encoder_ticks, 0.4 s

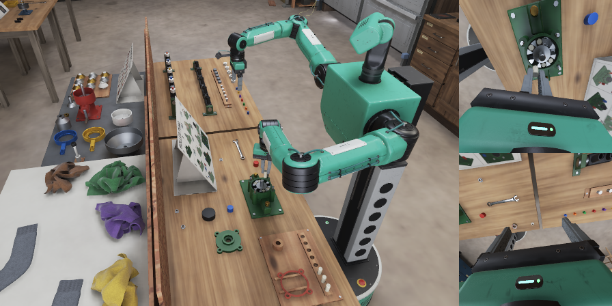R joints 1 103 4 115 104 -89 25, 437 -505 294, 0 0 -100, 0 -100 0, 110. L joints 94 18 -105 116 -92 76 -15, 429 -4 136, -1 1 -100, 92 -39 -1, 13. Torso joints 695. Base. Camera 818 1016 1083, -17 -76 -62, -98 22 1
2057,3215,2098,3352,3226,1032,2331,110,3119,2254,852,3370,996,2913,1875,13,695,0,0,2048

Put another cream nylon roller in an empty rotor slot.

2057,3213,2094,3353,3223,1034,2331,110,3101,2251,836,3365,969,2899,1879,0,697,0,0,2048
